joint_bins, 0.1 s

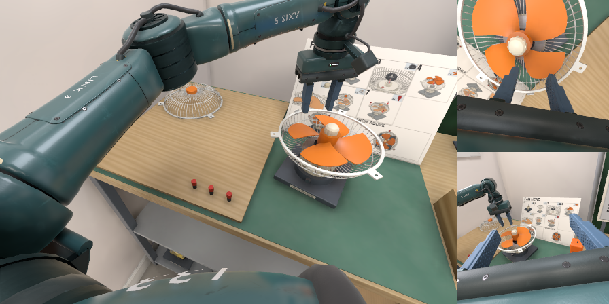R joints 17 40 56 140 -85 88 -3, 336 -330 1255, 86 50 -7, 50 -86 8, 110. L joints 98 6 -83 57 -88 95 -103, 571 7 1076, 7 -8 -99, -43 90 -10, 44. Torso joints 409. Base. Head 23 45. Camera 105 32 1340, 66 28 -70, 39 -92 0

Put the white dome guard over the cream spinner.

128 128 128 128 128 128 128 255 125 145 129 145 124 118 152 153 128 128 128 128 128 128
